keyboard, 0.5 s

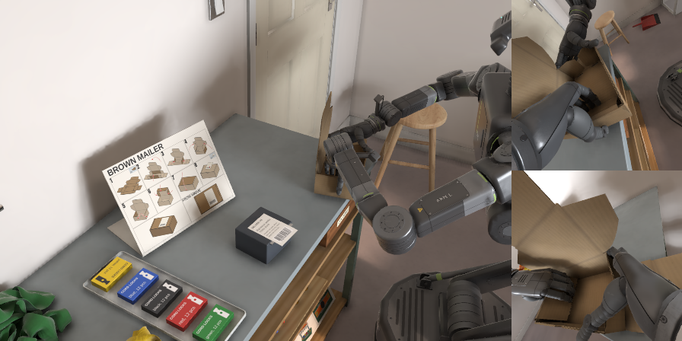R 298 988 1459, -33 34 -88, -90 15 40, 96, tips 16 -37 106, 22 129 107, 4 130 108, -12 130 104, -31 125 83. L 267 1017 1315, -1 100 -5, -20 -5 -98, 45, tips 15 -16 125, 22 -73 126, 4 -77 125, -13 -74 122, -27 -74 109. Base. Camera 1831, 0 59 81, 100 0 0

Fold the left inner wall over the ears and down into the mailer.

R> index 0 1 -1 L> a8 s8 e2 x18 thumb 0 -10 -1 index 0 5 -1 middle 0 5 -1 ring 0 0 -1 little 0 3 0
